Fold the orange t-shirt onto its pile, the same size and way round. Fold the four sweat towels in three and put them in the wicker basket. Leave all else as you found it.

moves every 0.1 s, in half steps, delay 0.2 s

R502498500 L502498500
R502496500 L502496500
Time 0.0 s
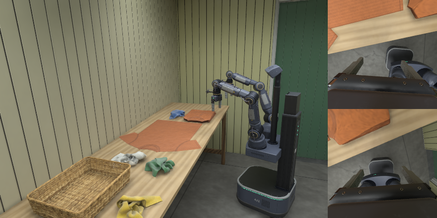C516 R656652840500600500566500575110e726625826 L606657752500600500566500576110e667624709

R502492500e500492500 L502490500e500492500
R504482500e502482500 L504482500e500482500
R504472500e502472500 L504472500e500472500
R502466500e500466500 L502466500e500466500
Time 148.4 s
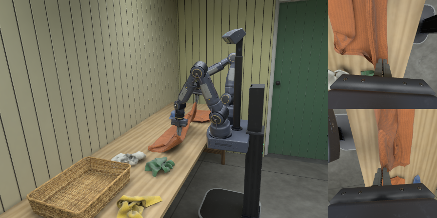C516 R562641758488599505409487540004e638548743 L516673653495600502591506460002e549551617

hold
R504486500502500504500 L504484498502500504500
R506468500502500506500 L506468498502500506500
R510446497505500510500 L508446499503500508500
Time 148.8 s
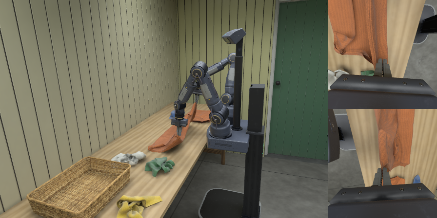C516 R562641758488599505409487540004e638548743 L516673653495600502591506460002e549551617

R510432499505500512500 L508432499505500510500
R512418499507500514500 L510418499505500512500
R514410499507500516500 L514410497505500514500
R516408497507500518500e552510442 L514408497505500514500
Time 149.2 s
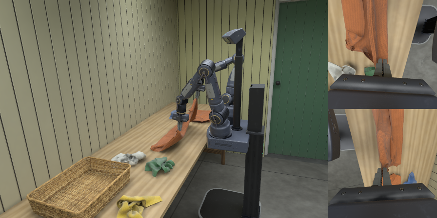C516 R563630758481598509411479540004e645548736 L517662653488599505591513460002e559549610

R516410497507500516500e546512446 L514410497507500512500
R514410497507500516500 L514410499507500512500
R514408497507500516500 L514408497505500514500
R516408497507500518500 L516408497505500514500
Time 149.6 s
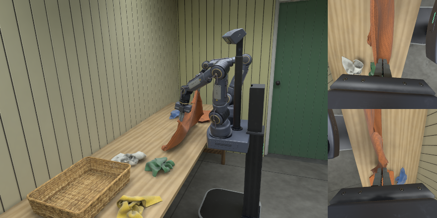C516 R566611758470594514414467538004e656550724 L520643652479597510589523461002e576549596

R518410497507500518500 L516410497505500514500
R518410497507500518500 L516410497507500514500
R518410497507498518500e524514476 L516410497507500516500
R518408497507498520500 L518408497507500518500
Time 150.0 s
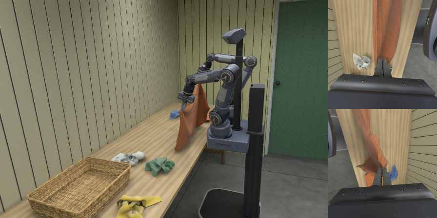C516 R569592757459589519418455536004e664553718 L523624652470594513586533462002e588555585

R518410497510500521500 L518410497507500518500
R518410497510502521500 L518410497507500518500
R520410495510500521500 L518412495507500518500
R522408494510500521500 L520410495507500518500
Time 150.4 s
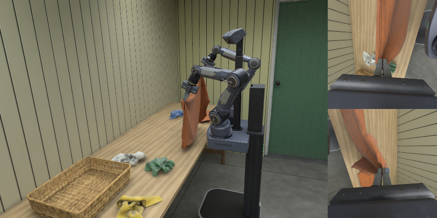C516 R573573756446581524426441532004e669557714 L527605651458589519581546464002e596560578

R522410494510500521500e511508489 L522410494507500518500
R522408494510500521500e507506489 L524408494507500520500
R524412494510500521500e506506494 L524414494507500520500
R524412494508500521500e504504498 L524414494507500518500
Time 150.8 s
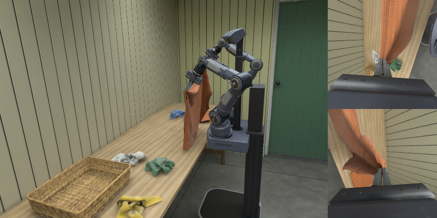C516 R578554755435570529435429528004e673559712 L531586650448582523575557467002e600564574

R522418494507500520500 L522418494507500516500
R520430495507500516500 L520430495507500514500
R518438495507500516500 L518438495507500514500
R514448495507500514500 L514448495505500512500
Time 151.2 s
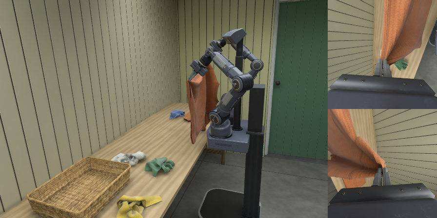C516 R583537753426559532446419524004e673560711 L536569648438574527567568470002e602566572

R512456497505500512500 L512458497503500510500
R508468497503500508500 L508470497502500506500
R504478500502500506500 L506478500502500504500
R502488500 L502488500
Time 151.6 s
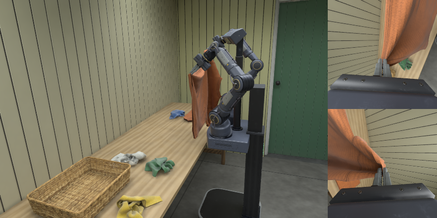C516 R586527752421551535453414520004e673560711 L539559647433568530562574472002e602566572

hold
hold
hold
hold
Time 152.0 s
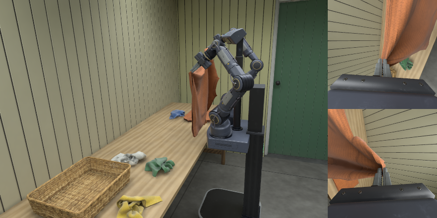C516 R586525752420549535455413520004e673559711 L540557647432567530561574473002e602566573

hold
R496500504 L496500502
hold
hold
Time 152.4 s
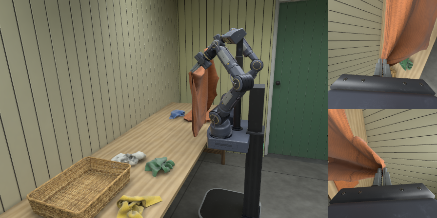C516 R586525752420549535455413520004e673559711 L540557647432567530561574473002e602566573

hold
L500500500
hold
hold
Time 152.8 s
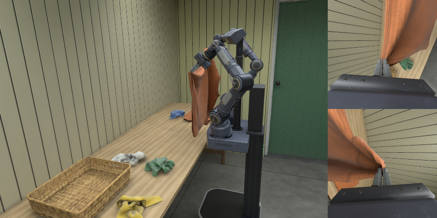C516 R586525753420549535455413520004e673559712 L539557647432567530561574473002e602566573

hold
hold
R498502500 L498502500
R494512502 L494512502
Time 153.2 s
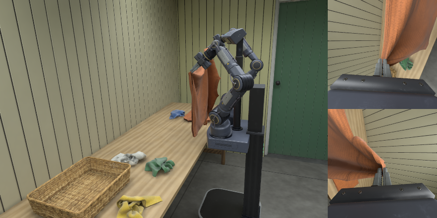C516 R586525752420549535455413520004e673559712 L539557647432567530561574473002e602566573

R490524505498500498500 L490524505500500502500
R484540507498500496500 L484538507
R479554510498500496500 L479554510
R471568512498500496500e513510487 L471568514
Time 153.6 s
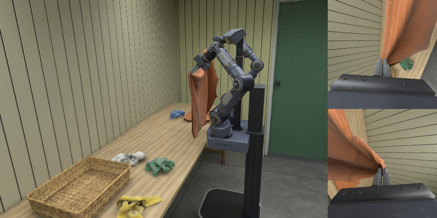C516 R585528753421550534454414520004e674560711 L538560648432566530561575473002e603567572

R463574517498500494500 L463574517
R455578521498502494500 L455576519500500498500
R449576522 L449576522
R444574524500500496500 L444572524498500498500
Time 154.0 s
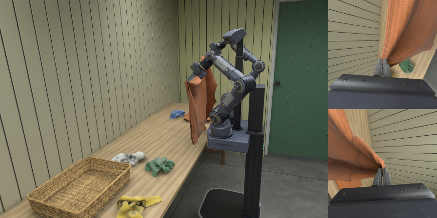C516 R578543756423554534451416522004e676562710 L532575650432566530561575473002e604569570

R442570526498500494500 L442570526
R438568529 L438568529500500498500
R436568529498500496500 L434568529
R434568529500500496500 L432566529
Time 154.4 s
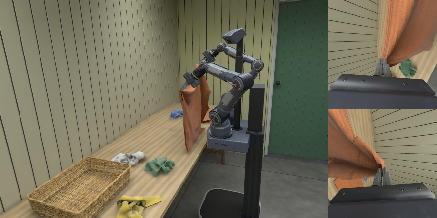C516 R567558761425557533448418523004e674560712 L520590656433568530562574472002e602565573

R432564529500500496500 L432564529498500500500
R432564531498500496500e448470530 L432562529498500498500
R432564531498500496500 L430562531
R430564529498500496500 L428564531
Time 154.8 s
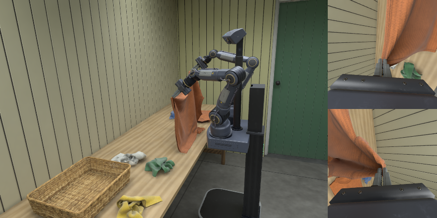C516 R553572767427560533445420524004e667555717 L506604662433569529563573472002e594557581

R432562529498500496500 L430562529500500500500
R434564529498500496500 L432562529
R436564529498500496500 L434562529500500498500
R438566527500500496500 L434566529
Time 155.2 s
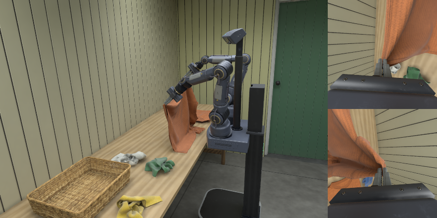C516 R538586773429563531443422526004e655549726 L492617668434570529564572472002e580550594

R440564527500500496500 L436562527
R442564524 L438564525500500500500
R440564527498500498500 L438564527
R442566526498500496500 L440564527498498500500
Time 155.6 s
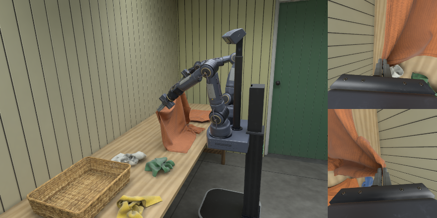C516 R524600779431566531440424526004e641548739 L478631674435571529565571471002e563548606

R440568525498500496500 L440566527
R440566527498500496500 L438566527500500498500
R442564526500500496500 L438564525e434536561
R440566527500500496500 L438564525e434542561
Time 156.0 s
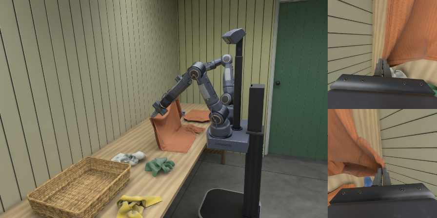C516 R511614785433568529438427528004e627551754 L465646680436572528565570471002e546552619

R440566525498500496500 L440564527500500500500
R442564524498500496500 L440562525
R440566525500500496500 L438566525498500500500
R440564527500500496500 L440564527
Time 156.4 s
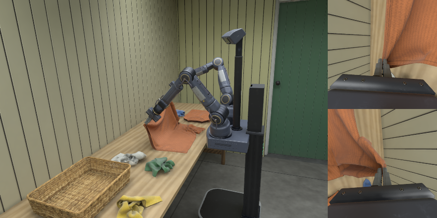C516 R498628791435571528436429529004e612558764 L451660686437573528566569471002e532561631

R442564526498500496500 L440564527500500498500
R448558524 L446556524
R455548517500500498500 L453546518
R465540513500500498500 L463538513500500500500
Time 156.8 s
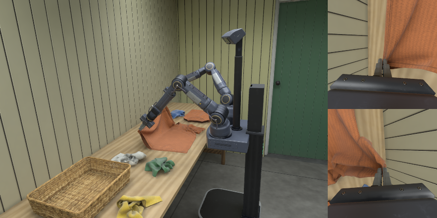C516 R486642797437573527433432530004e596568771 L438674692438574527567568470002e520573641

R471534512 L469532512
R481522509500500498500 L479522510
R486514507 L486516505
R494506502
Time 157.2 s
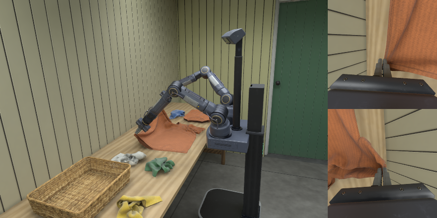C516 R478651800438574527432433530004e587576774 L431682695438574527568567470002e513584643

L500502500
hold
hold
hold
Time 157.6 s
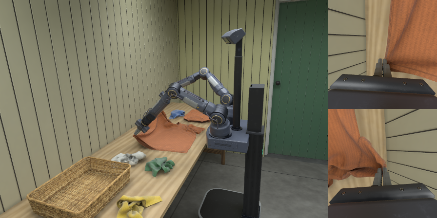C516 R476653801439574527432433530004e585579775 L429684696438574527567568470002e511587644

hold
L504498498
R504496498 L506496498
hold
hold
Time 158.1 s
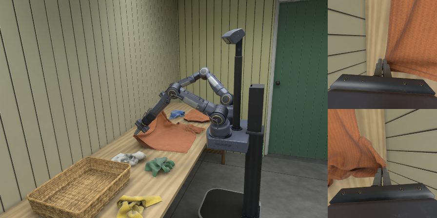C516 R476652801439574527432433530004e585579775 L429684696438574527567568470002e511587644

hold
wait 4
R494510502 L500504500
R484526505500500502500 L498510500
R471546512502500506500 L494520502500500498500
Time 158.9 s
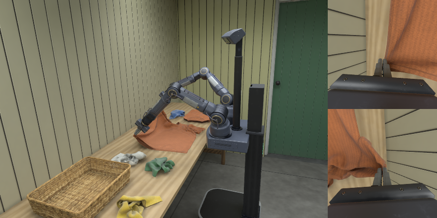C516 R477652800439574527432433530004e585579775 L429683695438574527567568470002e511586644

R463558515503500508500 L490524503
R457564517503500510500 L488530503
R457566517505502510500 L488528505500500500500
R459566519505502508500e452568500 L490528505498500498500
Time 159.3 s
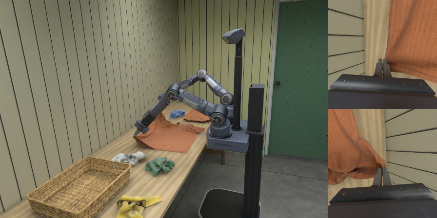C516 R471661803437572528434431529004e579585776 L428687696439575527568567470002e509590644

R457566517505500508500 L490528503
R459564519505500510500 L490528503
R459564519505500510500 L490528505500500498500
R457564519503500508500 L490528503
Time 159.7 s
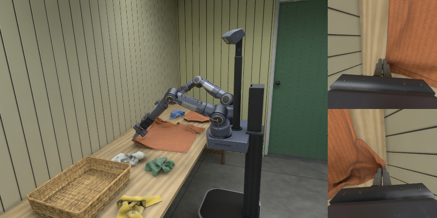C516 R462675807433568530438427528004e570598776 L425694697440575526569566469002e506597644

R457564517503500508500 L492528503
R461562517503500508500 L492526505500500500500
R465552515505500508500 L492522505
R475540512502502506500 L494518502
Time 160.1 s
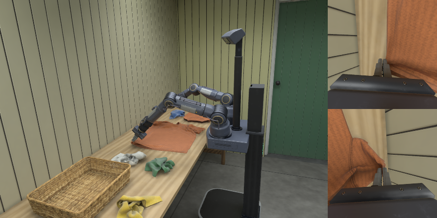C516 R452689811429563531442423526004e562617775 L423700698441576526570565469002e504604644

R485526509502502506532 L496508500500500498534
R496504504 L500496500
R502490500 L502486498
L504486500
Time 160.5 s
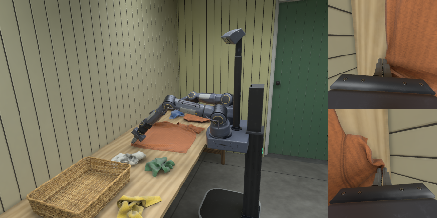C516 R446698814427560533446420525004e559633772 L421704699441577526570564469002e503609644

R504492496
hold
hold
hold
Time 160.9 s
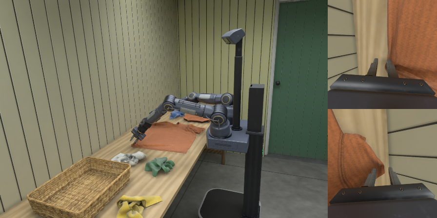C516 R446697814426559533446419524036e559633772 L421702699442577526570564469033e503608643

R504496498
R506492496500500498500 L506494498
R512486493498500496500 L508488497498498498500
R517478491498502496500 L512480495498498496500
R521474492498502494500 L514476495498498496500
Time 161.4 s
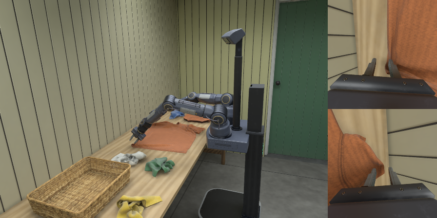C516 R446697814427559533446420524036e559632772 L421702699442577526571564469036e503608643

R527468488497502492500 L519470491498496494500
R533464488495504490500 L523464490497496492500
R537462485491510489500 L525460488497492490500
R539460485489514489503 L527460486499484488503
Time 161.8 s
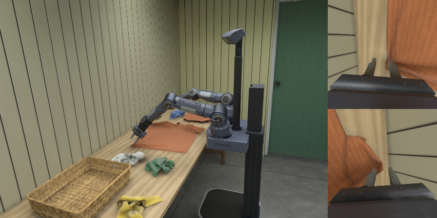C516 R450692813430563532443422527036e560623774 L424697698444579523573561469036e504604642

R539464487485522489500 L529462486501478486500
R541464489483528489504 L529462486503472484504
R543466489481530487500e510462495 L529462484503468484500
R545464491481532487505e512466497 L531460482505466484500
